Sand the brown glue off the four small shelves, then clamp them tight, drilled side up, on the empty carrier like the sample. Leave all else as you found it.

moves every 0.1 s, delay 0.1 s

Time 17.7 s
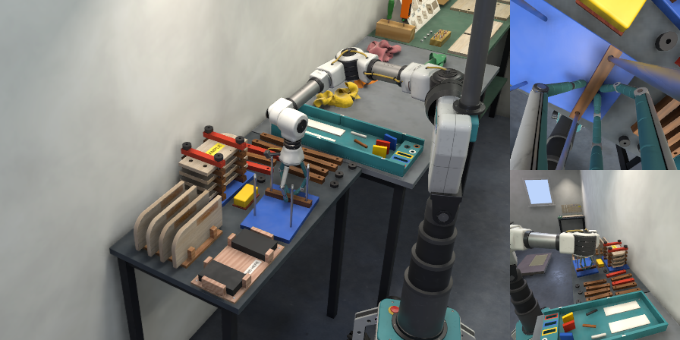C535 R533850718498600498544503590034t500470699i515513697m485513697e587759788

Rt500501500i510502502m490502502
R501497499
R501487500
R502477502500501500500i501500500m499500500
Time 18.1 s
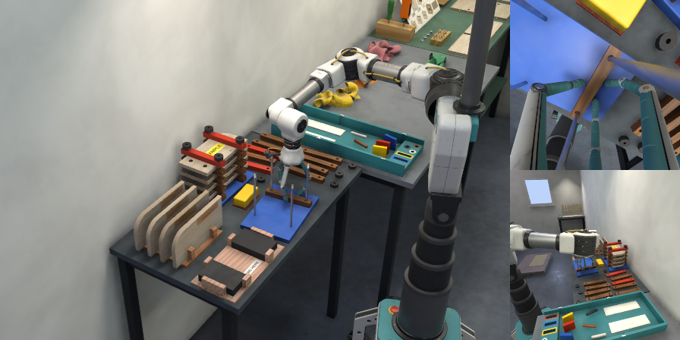C535 R533849718499600498544503590045t500470699i524515699m476515699e587758788

R505471511500502500500m499500500
R509472522501503499500
R514481535501503499500
R518493545501503499500
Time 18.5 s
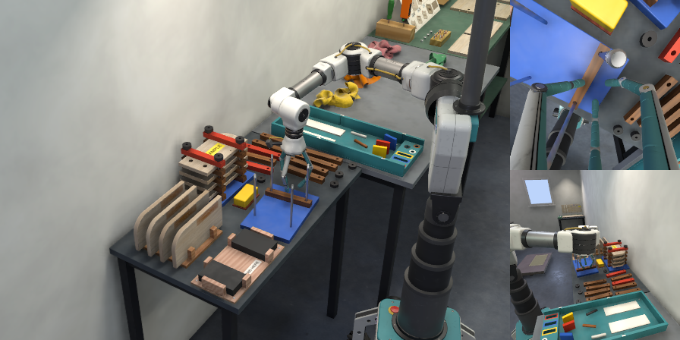C535 R535841725499600498546502589046t500470699i525515699m475515699e592754793

R520502552501503499500
R522507556501503499500t500502500i499499500m501499500e543498528
R522509558501503499500t500504499i495496499m505496499e546498527
R522509557501503500500t500501500i499499500m501499500e546498524
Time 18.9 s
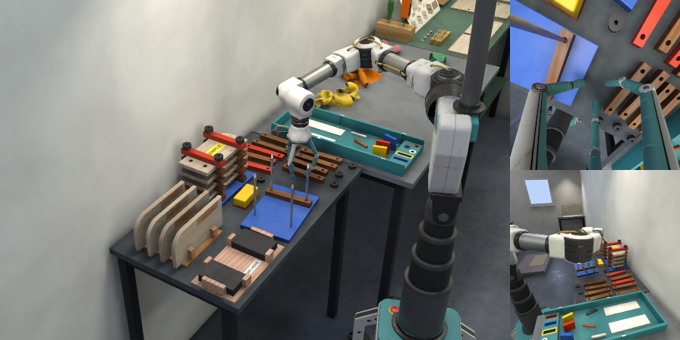C535 R542843744500600499550501587042t500472699i524514699m476514699e607753804

R519508550501503500500t500505499i494496498m506496498
R517507540t500499501i502501501m498501501
R510504524501502500500
R505501510
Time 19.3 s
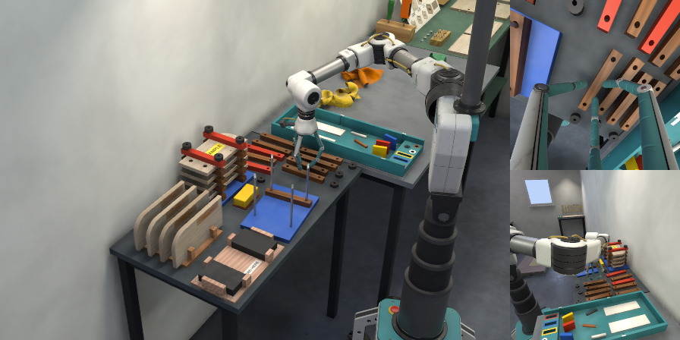C535 R547846760500600500552501585040t500473699i523513699m477513699e619753810

hold
hold
hold
hold
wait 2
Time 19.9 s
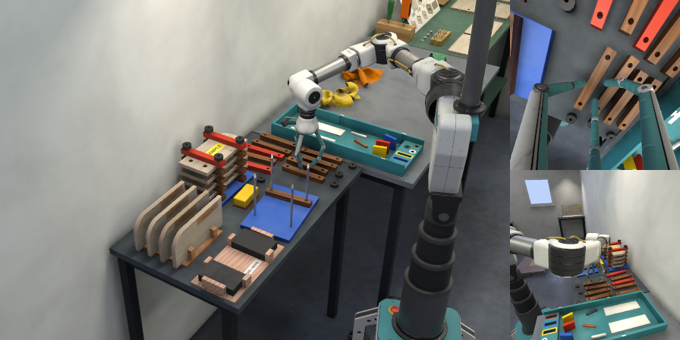C535 R548846760500600500553500585042t500473700i524513700m476514700e619753810

hold
R501504499
R500511499
R500518499
R500521499t500503500i497498500m503498500
R501519499t500509500i492496500m508495500
